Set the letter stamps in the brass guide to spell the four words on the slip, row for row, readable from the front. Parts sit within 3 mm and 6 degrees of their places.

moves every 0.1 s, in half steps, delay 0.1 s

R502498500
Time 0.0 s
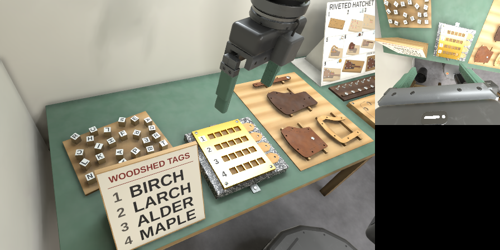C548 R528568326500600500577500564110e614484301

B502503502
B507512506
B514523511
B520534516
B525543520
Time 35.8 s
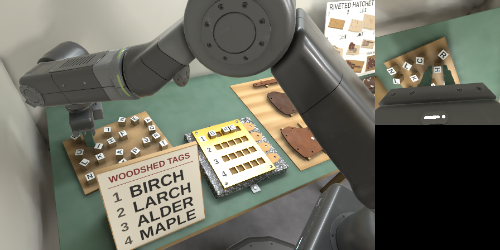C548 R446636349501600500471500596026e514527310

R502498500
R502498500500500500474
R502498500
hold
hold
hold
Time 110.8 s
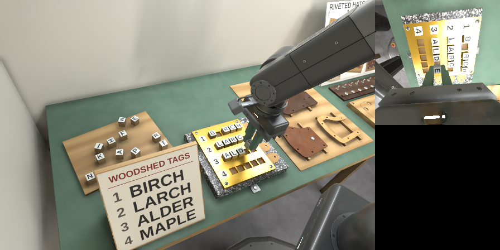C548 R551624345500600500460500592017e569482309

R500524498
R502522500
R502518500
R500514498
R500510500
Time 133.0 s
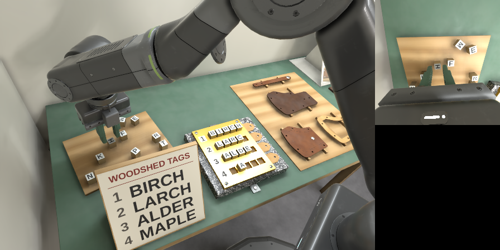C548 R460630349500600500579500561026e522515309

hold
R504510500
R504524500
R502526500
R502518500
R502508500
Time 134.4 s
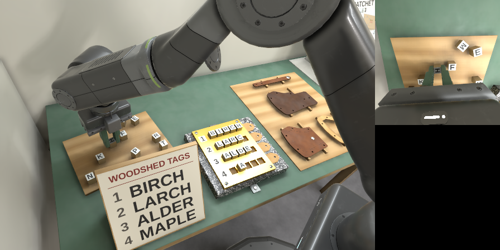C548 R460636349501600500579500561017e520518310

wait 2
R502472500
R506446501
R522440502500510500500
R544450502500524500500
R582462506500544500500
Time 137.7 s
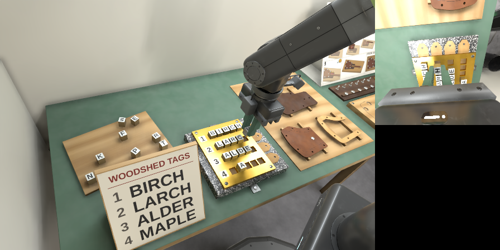C548 R552624356500600499540499408017e569484316

R502524500
R502520500
R500516498
R500512498
hold
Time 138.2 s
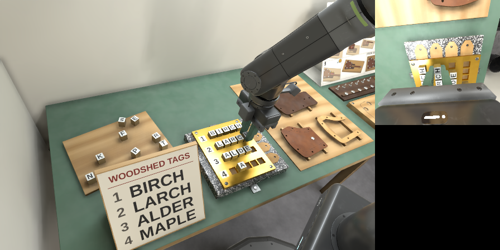C548 R552630356500600499540499408017e565487320

hold
hold
R500500498502500500510
R500500498502500500505
hold
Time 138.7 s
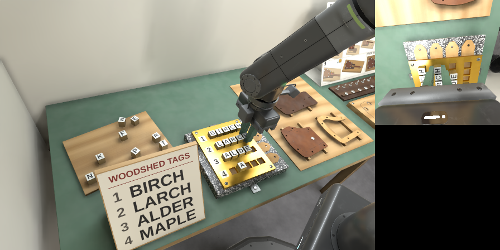C548 R552631356500600500540500408017e564488320

hold
hold
R502498500
hold
hold
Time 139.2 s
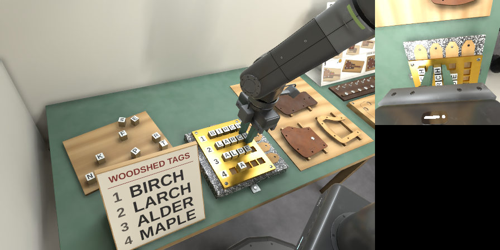C548 R552631356500600500540500408022e564488320

hold
R500480498
R498464498
R486466497500498500500
R468478499500496500500
R436486498500492500500
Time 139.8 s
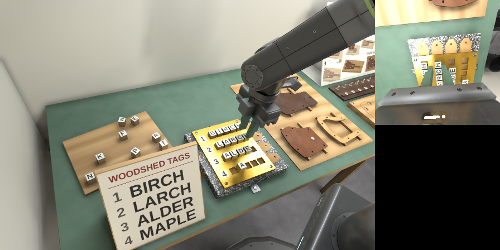C548 R550625356500600500541500409022e567485316

R406490499500488500500
R392494498498486500500
R388498498498484500500
R386498497500484502500
R386500497500484502500
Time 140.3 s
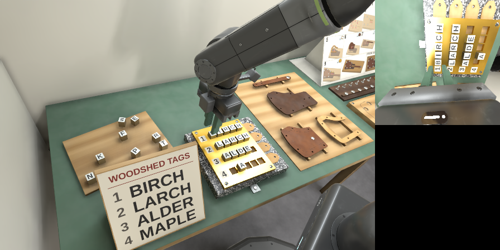C548 R523623356501600499552499415022e557488314

R386506497500484502500
R390514498500486502500
R404522499500488500500
R424526499500490500500
R454524500502492502500
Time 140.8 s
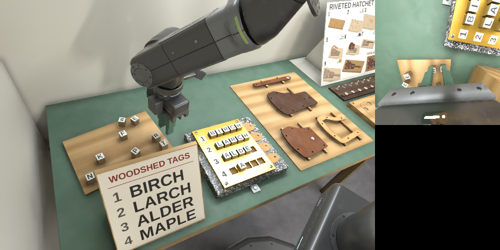C548 R493627355501600499563499422022e541499314

R484518500
R498508500
hold
hold
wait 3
R504498500
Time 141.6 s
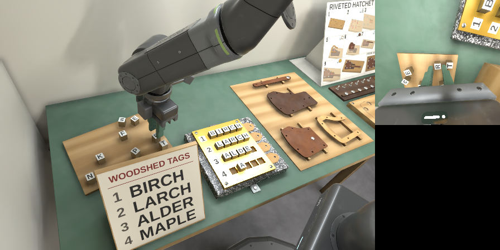C548 R489630355500600500565500424022e536503314

hold
hold
hold
R502512498
R502524498
R502526500
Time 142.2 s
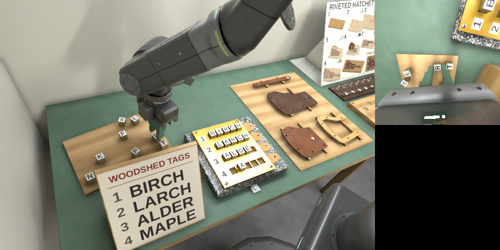C548 R489632355500600500565500424022e535503314

R500518500
R500508500
hold
hold
R504498498500498500478
hold
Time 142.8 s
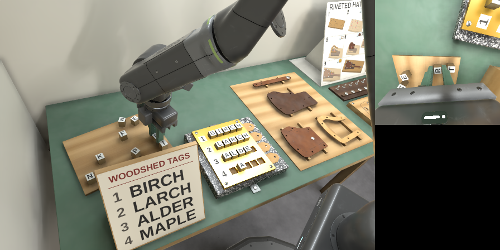C548 R489636356500600500565500424022e533506315

R502498500
hold
hold
hold
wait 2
R502472498
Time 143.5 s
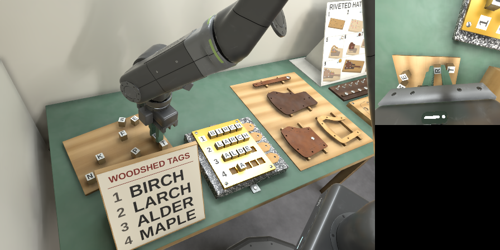C548 R489636356500600500565500424017e533506315

R504448498
R516442498500502500500
R537450495498506500500
R571460491500510500500
R604470488500512500500
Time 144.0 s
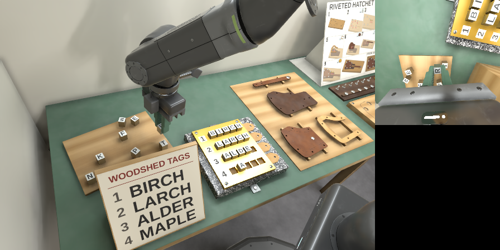C548 R495624355500600500563500422017e540499313

R620482485500514500500
R624492483500516500500
R624498483500516498500
R624500485500516498500
R624502485500516500500
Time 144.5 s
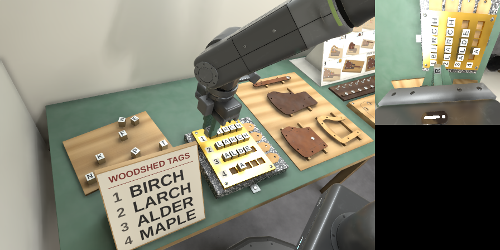C548 R527621351500600500552500414017e558487310

R622504483500516500500
R606508484500514498500
R585510488500510498500
R551510493
R520508498500502500500
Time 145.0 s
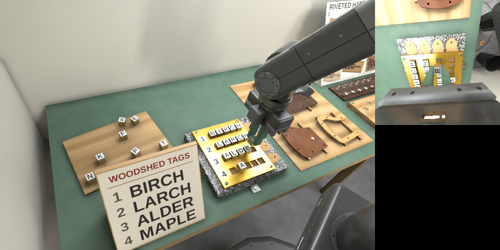C548 R555623347500600500541500409017e571481310

R504504498
hold
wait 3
R498500500
hold
hold
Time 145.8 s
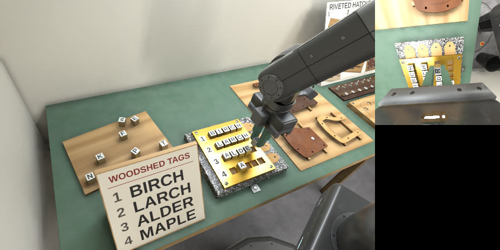C548 R556624347500600500540500408017e572482310

hold
R502512498
R502524498
R500524500
R500520500
R502516498
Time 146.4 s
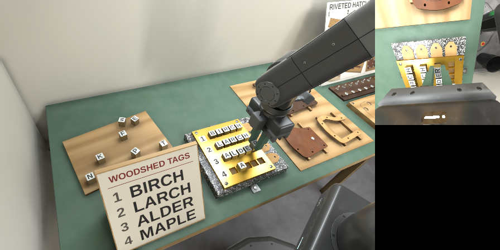C548 R556628347500600500540500408017e568484314

R502512498
hold
hold
hold
R500500498500500500510
R500500498500500500505
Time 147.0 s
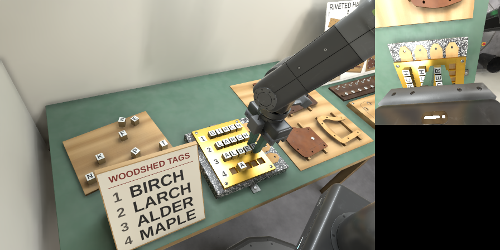C548 R556631347500600500540500408017e566485316

hold
hold
hold
hold
hold
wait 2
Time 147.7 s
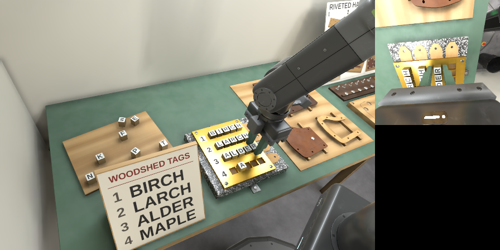C548 R556631347500600500540500408027e566485316

hold
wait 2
R500482500
R498464500
R486466503500496500500
R467478507500488500500
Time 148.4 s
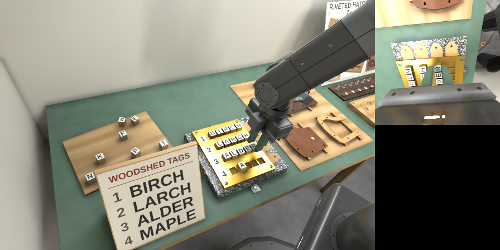C548 R556627347500600500540500408022e569483313

R432486516500476500500
R401490523500466500500
R385494525500462500500
R381496525500460500500
R379498527500458500500
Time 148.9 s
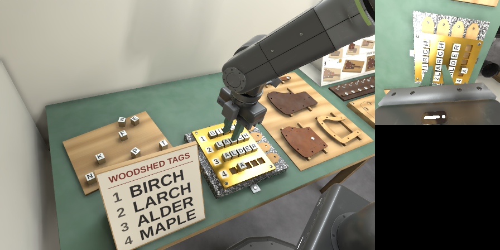C548 R535623352500600500561500421022e562485312

R379500527500458502500
R381500527500460502500
R383498527500460500500
R381498527500460500500
R381500527500460502500
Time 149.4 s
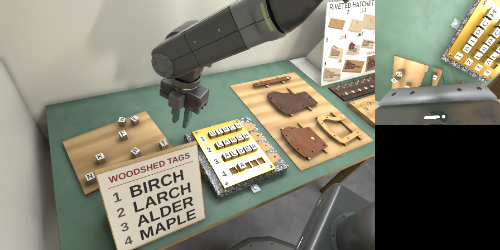C548 R502623359501600499587499450022e545496315

R381506527500458502500
R385514527500460502500
R397522523502466502500
R418526518502472502500
R453524512500482502500
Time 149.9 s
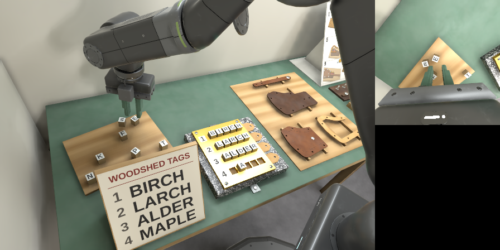C548 R470626367501600500599499485022e528513319

R482518504
R498506502
hold
hold
hold
